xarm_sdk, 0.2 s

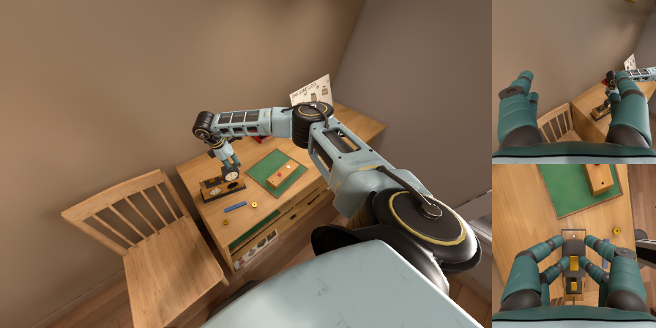R 528 -250 163, -7 -35 -93, -99 16 1, 28, tips 18 -22 131, 19 22 131, -19 13 131, -19 -13 131. L 436 197 561, 79 -60 -14, -61 -79 -1, 112, tips 19 66 131, 19 -66 131, -19 -66 131, -19 66 131. Base. Head -33 48. Camera 119 -43 672, 55 -37 -75, -55 -83 0
right.set_servo_cartesian([528.4, -249.6, 163.0, 179.5, -20.9, -99.2])
right.set_gripper_position(210)
right.move_thumb(18.5, -21.8, 131.5)
right.move_index(18.6, 22.0, 130.6)
right.move_middle(-18.6, 12.7, 130.8)
right.move_ring(-18.6, -12.9, 130.8)
left.set_servo_cartesian([435.7, 197.4, 561.3, -177.3, -81.8, -40.3])
left.set_gripper_position(850)
left.move_thumb(18.6, 66.1, 131.0)
left.move_index(18.6, -66.2, 131.0)
left.move_middle(-18.6, -66.2, 131.0)
left.move_ring(-18.6, 66.2, 131.0)
base.move(0.0, 0.0, 0.0)
head.move(-33.4, 48.4)

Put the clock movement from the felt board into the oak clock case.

right.set_servo_cartesian([528.1, -249.5, 151.5, 179.5, -20.8, -99.2])
right.set_gripper_position(214)
right.move_index(18.6, 22.1, 130.5)
right.move_middle(-18.6, 2.2, 126.8)
right.move_ring(-18.6, -1.8, 126.7)
left.set_servo_cartesian([435.6, 197.4, 561.3, -177.2, -81.8, -40.3])
base.move(0.0, -0.1, 0.0)
